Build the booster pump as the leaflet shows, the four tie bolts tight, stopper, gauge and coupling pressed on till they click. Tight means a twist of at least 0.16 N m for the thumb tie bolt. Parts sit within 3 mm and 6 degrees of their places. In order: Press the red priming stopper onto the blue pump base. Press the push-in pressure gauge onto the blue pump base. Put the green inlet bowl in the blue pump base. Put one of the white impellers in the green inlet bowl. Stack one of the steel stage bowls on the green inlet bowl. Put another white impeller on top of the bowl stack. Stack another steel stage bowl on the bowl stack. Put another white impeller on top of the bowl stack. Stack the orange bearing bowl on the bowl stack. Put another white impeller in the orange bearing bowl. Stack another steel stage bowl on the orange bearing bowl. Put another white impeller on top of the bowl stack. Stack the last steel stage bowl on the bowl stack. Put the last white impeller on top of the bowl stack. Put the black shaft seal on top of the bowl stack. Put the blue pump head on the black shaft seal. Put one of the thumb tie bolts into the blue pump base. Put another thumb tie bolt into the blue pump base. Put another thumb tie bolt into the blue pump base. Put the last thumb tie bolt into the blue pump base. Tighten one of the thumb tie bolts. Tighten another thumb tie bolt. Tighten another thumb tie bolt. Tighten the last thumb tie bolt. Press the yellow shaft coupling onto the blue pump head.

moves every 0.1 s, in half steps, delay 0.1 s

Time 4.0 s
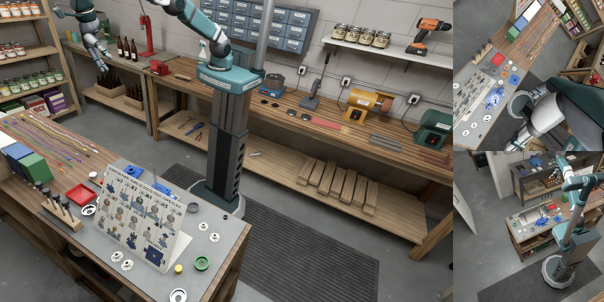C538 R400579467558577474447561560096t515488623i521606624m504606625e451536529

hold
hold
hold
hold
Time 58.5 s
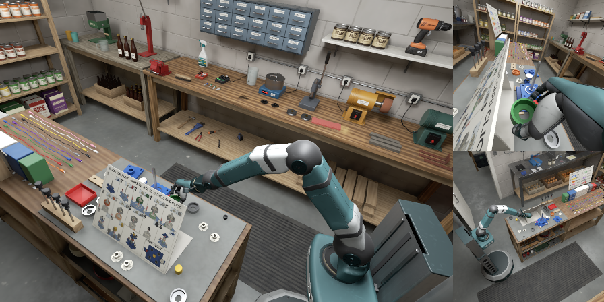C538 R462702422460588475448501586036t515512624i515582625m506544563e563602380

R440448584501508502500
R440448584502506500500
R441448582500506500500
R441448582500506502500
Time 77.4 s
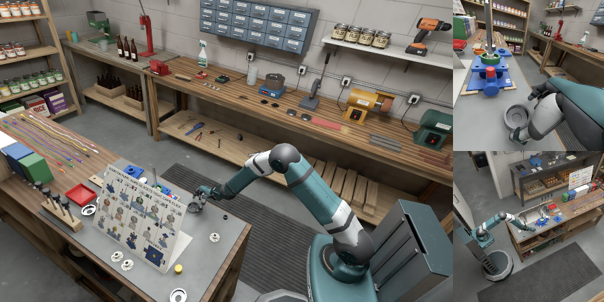C538 R485738448455588485467500594049t516503625i515590626m506543574e558620400

hold
R494514499
R488526497500498500500
R484530496
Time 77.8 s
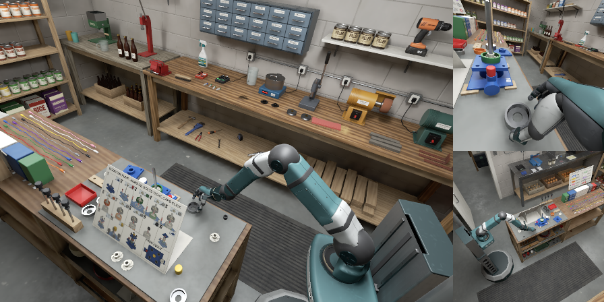C538 R484740447456588484467500594049t516503625i515590626m506543574e558620400

R484526496500498500500
R493518496
hold
hold
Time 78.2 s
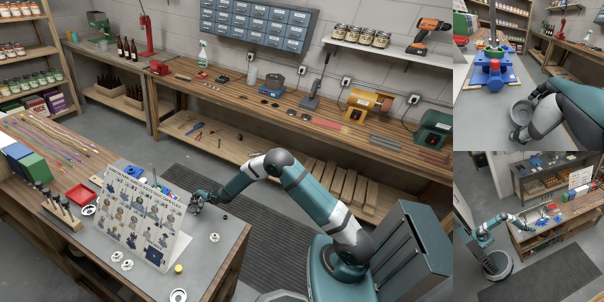C538 R482745447456588484466500594049t516503625i515590626m506543574e555625401

hold
Rt500511500i500489500
hold
Rt500502500i499500500
Rt500503500i500497500m500500499
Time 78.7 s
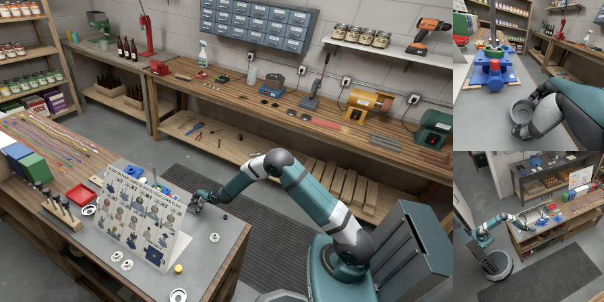C538 R482745447456588484466500594039t516510625i515584626m506543574e555625401

Rt500507499i501492499m500500497
Rt500511499i501488499
Rm500500497
Rt500512499i500489499m500500497
R500486500m500500497
R500466500i501489499m500500497
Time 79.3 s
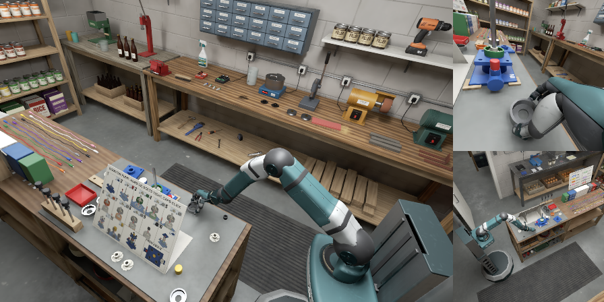C538 R482745447456588484466500594034t515513624i515580625m506544570e555625401

R498438501t501511499m500500497
R494416500
R485402502500498500500m500500497
R474400506
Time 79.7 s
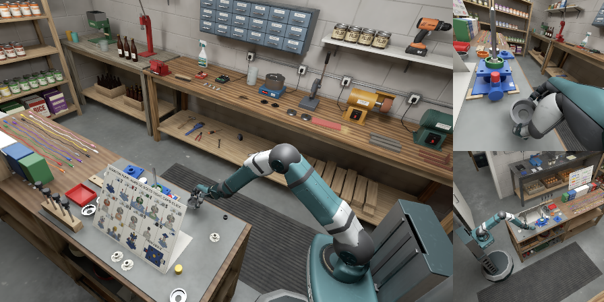C538 R482733447456588484466500594034t515513624i515580625m507544566e559617398

R463402509500496500500
R454406511m500501498
R447406514500496500500
R443410515500496500500
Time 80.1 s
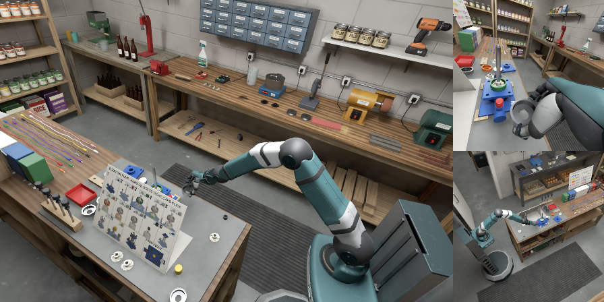C538 R474713449456588483464500593034t515513624i515580625m507544564e563609393

R438416516500496500500
R432420516500496500500
R425430521500496500500
R416442522501496502500
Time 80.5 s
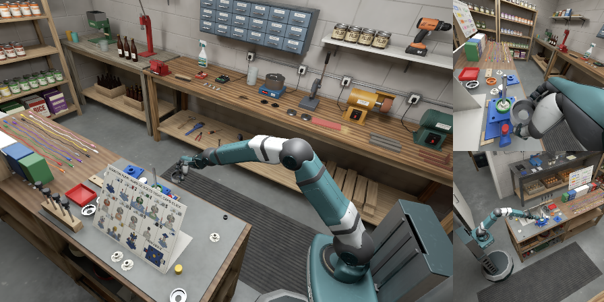C538 R461695452457588482461500592035t515513624i515580625m507545563e562609391

R410460523501496502500
R408476523500496502500
R420490522500496500500t502511499
R445502515
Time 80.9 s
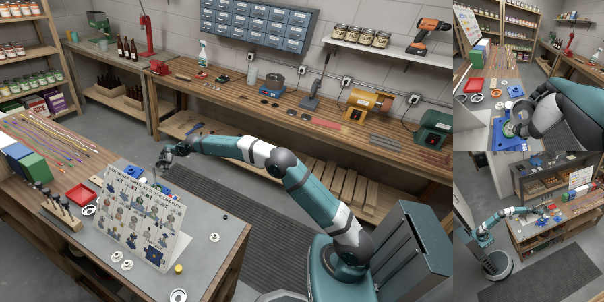C538 R443686456458588480458501591035t515513624i515580625m507545563e552623395

R469504507501498502500
R487500503
hold
hold
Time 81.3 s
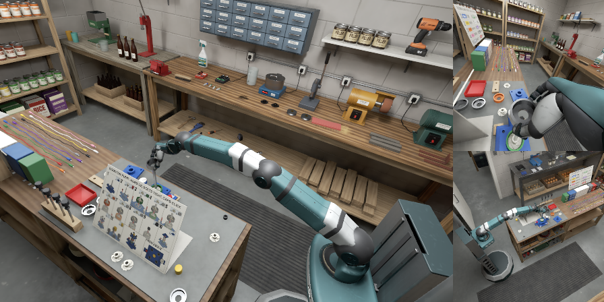C538 R435686458458588480456500590035t516513624i515580625m507545563e547636397

hold
R500514500
R500532498
R500550498
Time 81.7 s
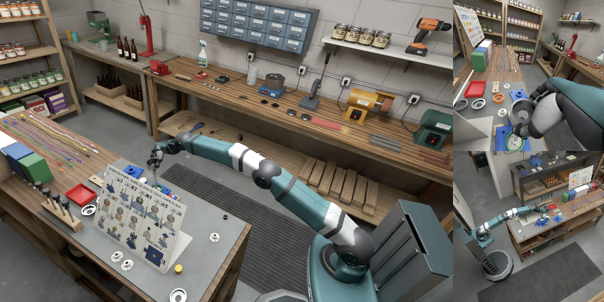C538 R435687459458588480457500590035t516513624i515580625m507545563e547636397

R500558500
R502570500
R502580500
R500584500
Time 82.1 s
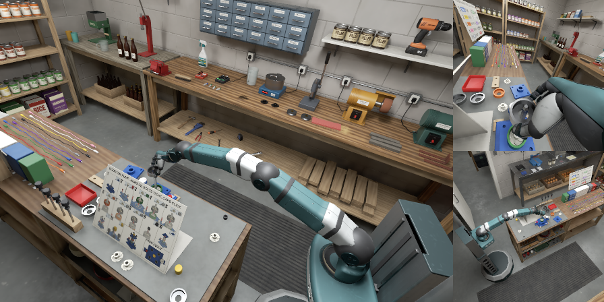C538 R435700458458588480456500590035t516513624i515580625m507545563e546639398

R500584500
R500572500
R502560500
R502540500
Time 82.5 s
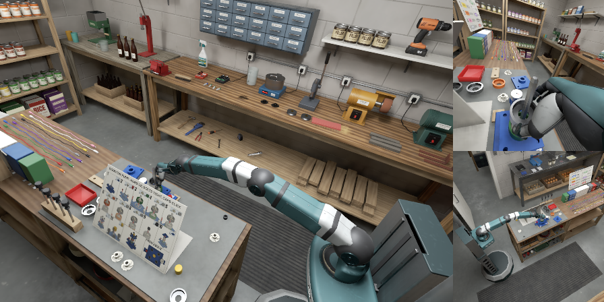C538 R435717458458588480456500590035t516513624i515580625m507545563e544648399

R501524502
R500514502
R500510500
R500506500
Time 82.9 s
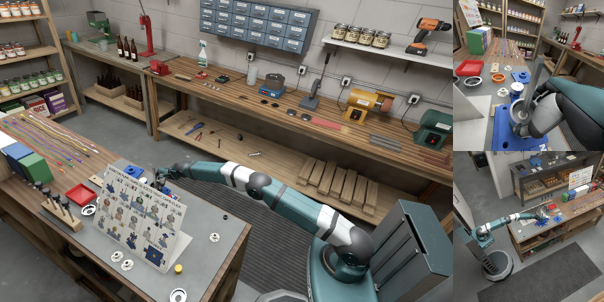C538 R435724459458588480457500590035t516513624i515580625m507545563e543653400

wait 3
Rt501509499i501492499
Rt500503500i500497500
Rt500499500i500501500
Rt500497500i500503500
Rt500495500i500505500
Rt500494500i500506500m500499505
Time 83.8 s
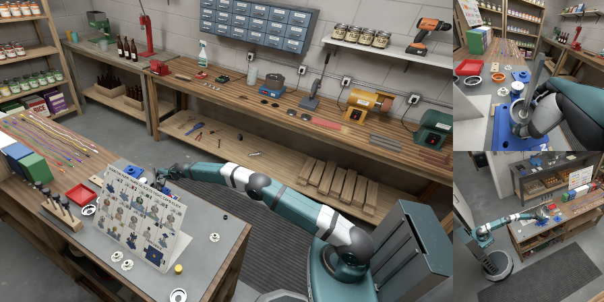C538 R435725458458588480457500590038t516511624i515582625m507545563e543653400

Rt499496500i500504500m500498507
Rm500498507
R500498500m500500506
R500486500m500501505
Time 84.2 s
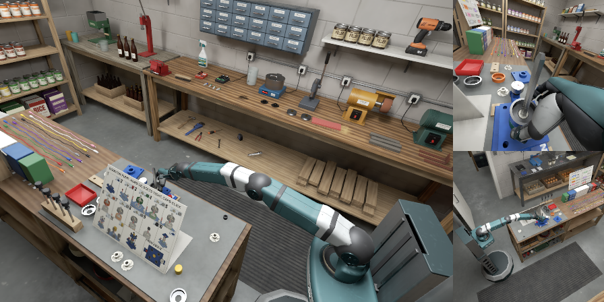C538 R435725459458588480457500590044t515506625i515587625m507543569e543653400

R500472500
R500466500
R500470500
R500482500
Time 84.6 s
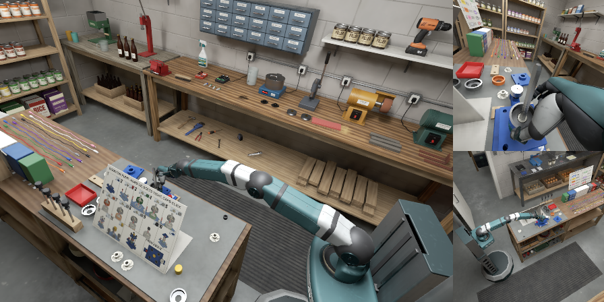C538 R435720458458588480457500590045t515506624i515588625m507543574e544650399

hold
hold
R500500500
R500496500t500505500i500494500
R500476500t500511500i500488500
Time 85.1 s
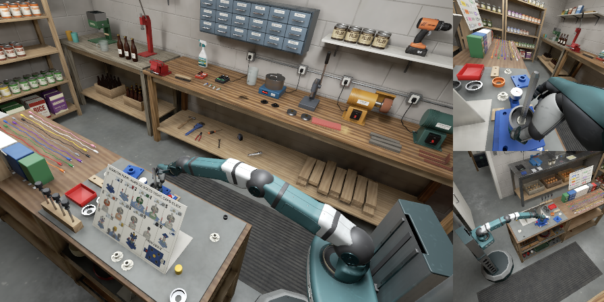C538 R435718458458588480457500590045t515506624i515588625m507544574e544649399

R500452500t500511500i500488500
R502422499t500510500i500488500
R500402498t500509500i500495500
R499392496t500508500i500495500
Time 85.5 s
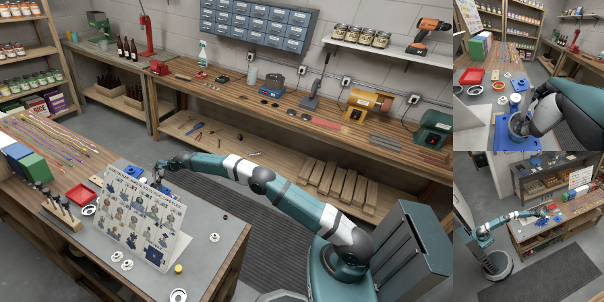C538 R435708458458588480457500590027t515517625i515574625m507544574e545643398

R499392489500498498500t500500499i500496500
R496394476500494498500t501503499i501491499m500500498
R494400459503490497500t500501500i500498500m499500500
R491416438503486495500t500506499i500497499m500500499
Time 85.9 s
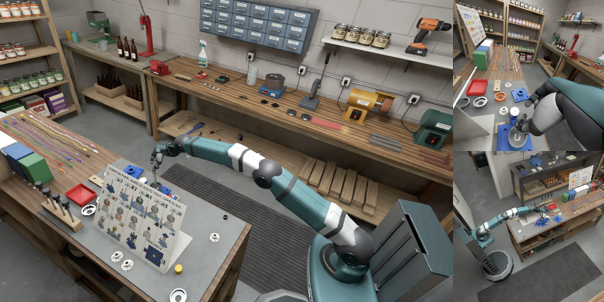C538 R434686456458589479455500589018t515522624i516567625m507544574e547634396

R488436417504482493500t500499500i500501500m500500501
R485460402506478493500t500500501i499502500
R483480393506476491500t500499501
R482500390506476491500
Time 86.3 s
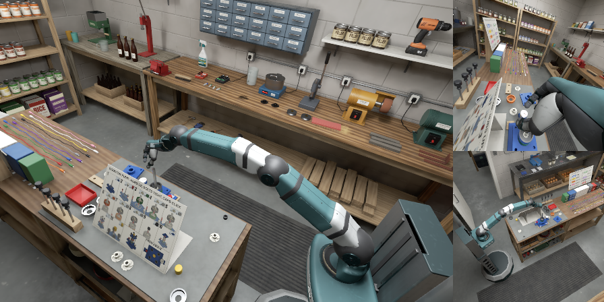C538 R432672440465591478444499583016t515524624i516566625m506543574e548623389

R482514390506474491500t500501500
R483526393506474493500
R483534395506476493500
R484544397506476493500
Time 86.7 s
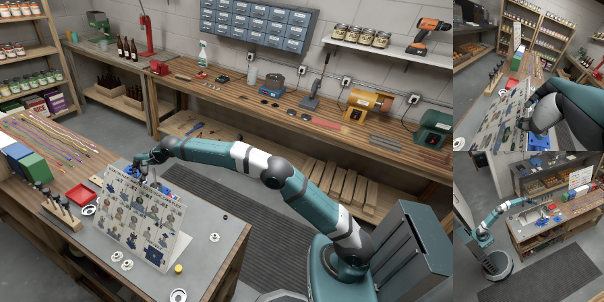C538 R429674417474594477430498571016t515525625i515568625m506544574e548618380

R485552402506476493500
R486560406505478495500
R485566410505478495500
R488574417505480495500
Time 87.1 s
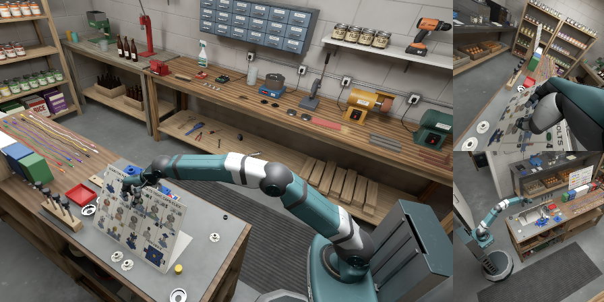C538 R427685397483596477418499558016t515525625i515568625m506544574e545618373

R490582425505482497500
R490590434503484497500
R491596444503488497500
R494600459502490499500
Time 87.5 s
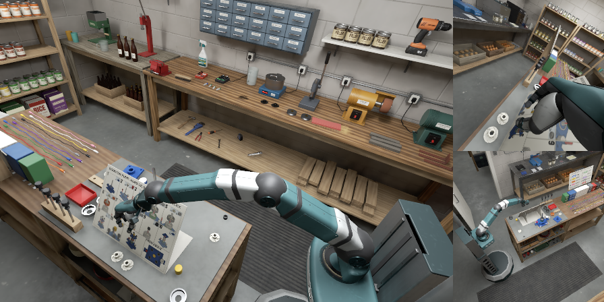C538 R425702381489597479411500546016t515525625i515568625m506544574e541624367

R497604470502492500500
R499604481
R499600489500498500500
R499578496
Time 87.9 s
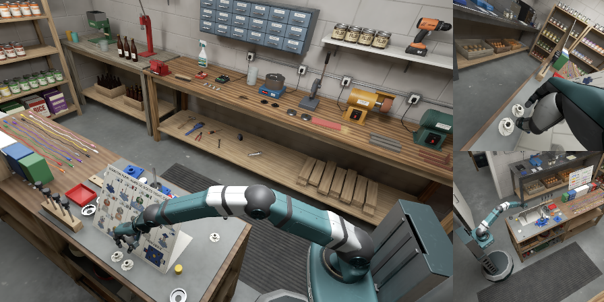C538 R424724374491598480409500541016t515525625i515568625m506544574e535635365

R500556500
R500528500
hold
R502500500
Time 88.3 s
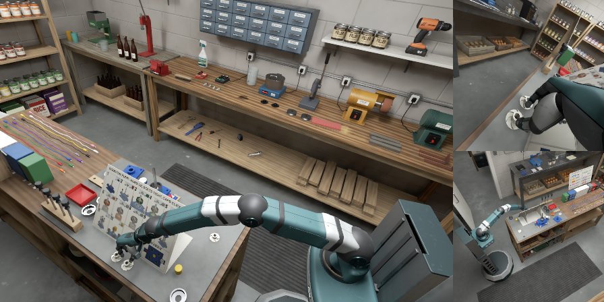C538 R424737374491598480409500540016t515525625i515568625m506544574e533643365

hold
R500502500
R499514498
R499526496
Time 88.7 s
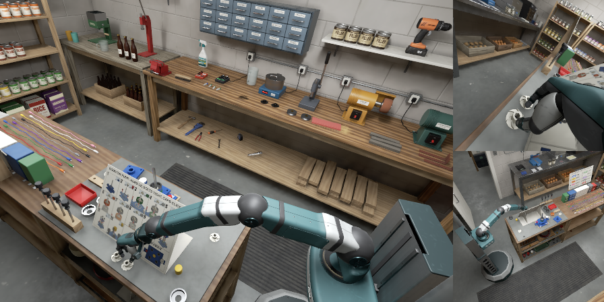C538 R424737374491598480409500541016t515525625i515568625m506544574e533643365

R500532494
R500530494
R499518496
R500506498500500500500
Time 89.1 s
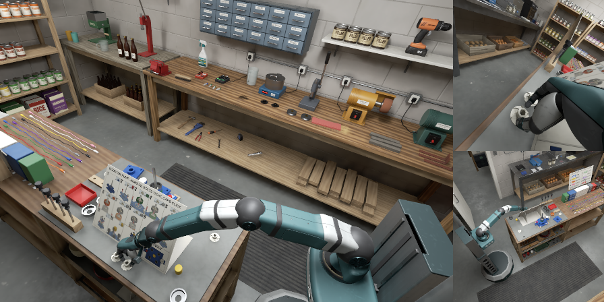C538 R424743372491598480408500540016t515525625i515568625m506544574e532648365

hold
R500500500
hold
hold
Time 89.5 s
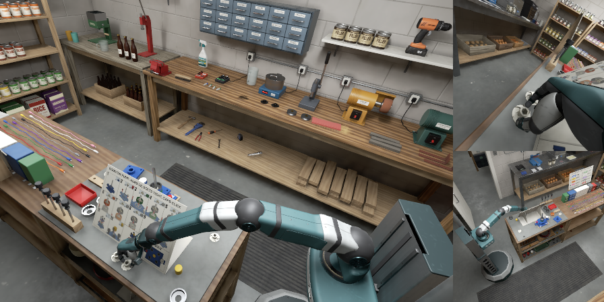C538 R424744372491598480408500540016t515525625i515568625m506544574e532648365

Rt500506500i500496500
hold
Rt500505500i500496500
Rt500505500i500496500
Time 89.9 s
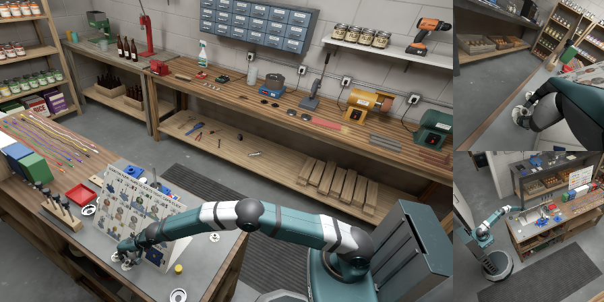C538 R424744372491598480408500540010t515530625i515565625m506543574e532648365

Rt500501500i500499500
Rt500505499i501496499m500500499
R500496500t500508498i501493498m500500497
R500476500
R500448500t501508498i501492498m500500497
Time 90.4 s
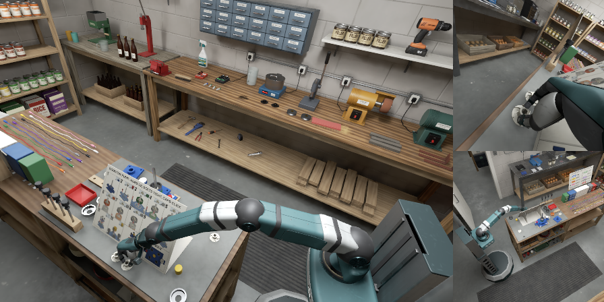C538 R424743372491598480408500540007t515532625i515564625m506544572e532648365

R500418500m500500497
R501398502i501492498m500500497
R503390503m500500497
R505386505
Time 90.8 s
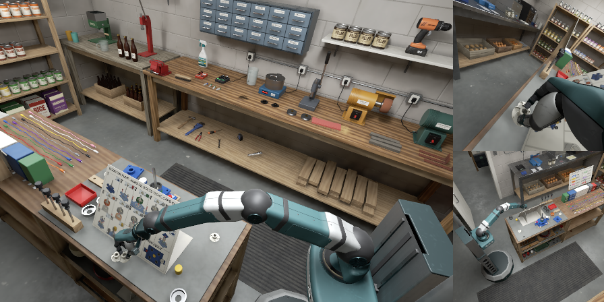C538 R424725372491597480408500540007t515532625i515563625m507544569e534638365

R509388515500502498500m500500497
R515390522500504498500
R524394535500506500500m500500497
R532400545500508500500
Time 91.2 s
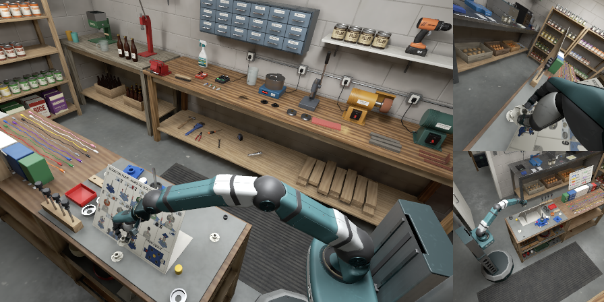C538 R426701376490598480409500542007t515532625i515563625m507544565e541624365

R540410555500510500500
R546420565500510498500m500501498
R550430574500512498500
R554440579500514498500
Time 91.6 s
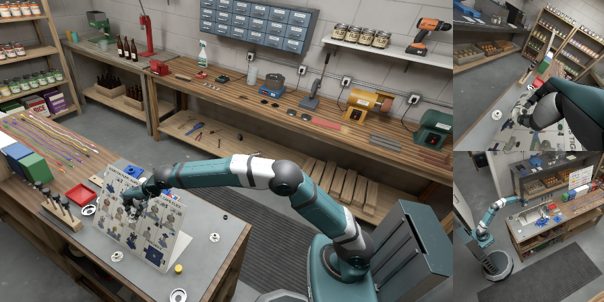C538 R435683388489598481413500548007t515532625i515563625m507544563e550611368

R559452585500516500500
R562462590500516500500
R564476592500516498500
R565492594500518498500
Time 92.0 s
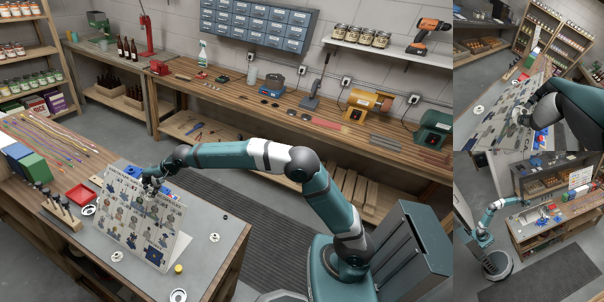C538 R447673406486597482419499558007t515532625i515563625m507545562e560602373

R565510594500518500500
R564528592500518500500
R556552582500516498500
R547574567500512498500
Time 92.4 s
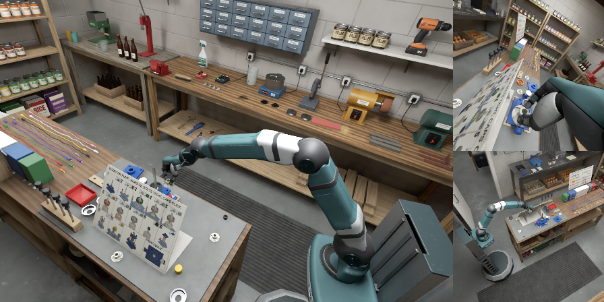C538 R460677425484597484427500569007t515532625i515563625m507545562e566598378

R535594550500510500500
R526604537500508500500
R515610522
R508614510
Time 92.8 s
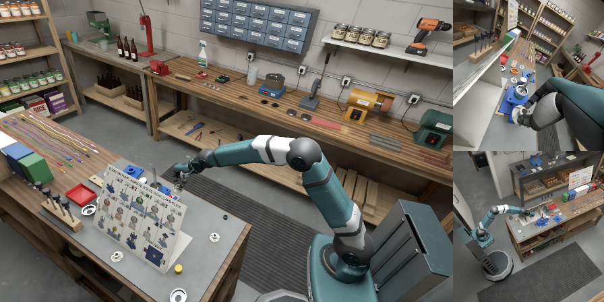C538 R467697434484598485432500573007t515532625i515563625m507545562e564602384

R503614505
R501614502
R500612500
R500612500
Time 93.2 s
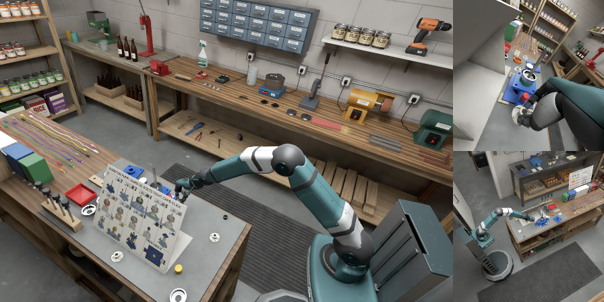C538 R467721435484598485432500573007t515532625i515563625m507545562e557612389

R500600500
R502582500
R502554500t502508497
R502532500
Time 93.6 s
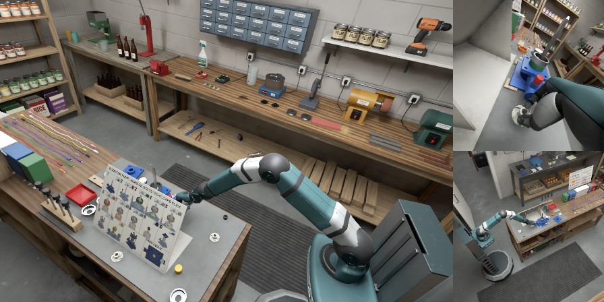C538 R467741435484598485432500573007t515532625i515563625m507545562e550625393

R500514500
hold
hold
R502500500497506503500
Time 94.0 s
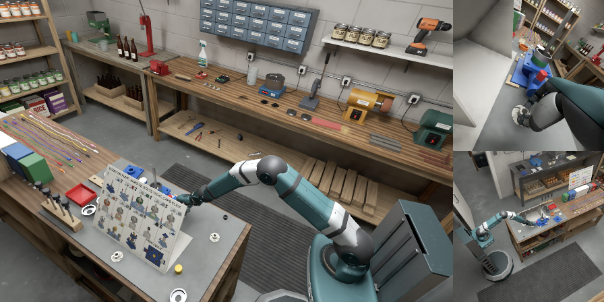C538 R467744435484598485432500573007t516532624i515563625m507545562e549628394

R501500502494510507500t501506499i501494499m500500501
R503502503491516510500m500500502
R504502501488520514500i501495499
R504502501487522517500t500505499m500500502
